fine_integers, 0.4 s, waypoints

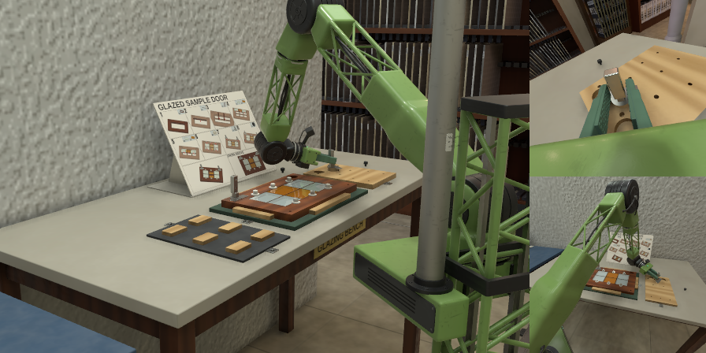R 817 -55 40, 6 -96 -27, -100 -6 0, 26. Base. Camera -965 892 497, 90 -35 -25, -37 -93 0
81701,-5459,3959,14577,-13727,11084,2600,0,0,0

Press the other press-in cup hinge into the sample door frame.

81620,-4748,4110,17674,-16618,8148,2900,-3,14,0
